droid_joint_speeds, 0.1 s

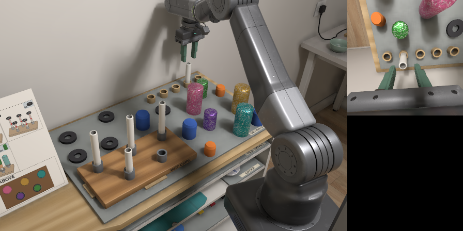R joints -7 64 40 0 77 -14, 766 17 151, -1 0 -100, -35 94 0, 41. Torso joints 532. Base. Camera -401 497 839, 74 -27 -62, -32 -95 3

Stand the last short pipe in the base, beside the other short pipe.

[0.01, 0.01, -0.01, 0.00, 0.00, -0.01, 0.63, -0.001, 0.000, 0.000, 0.00]
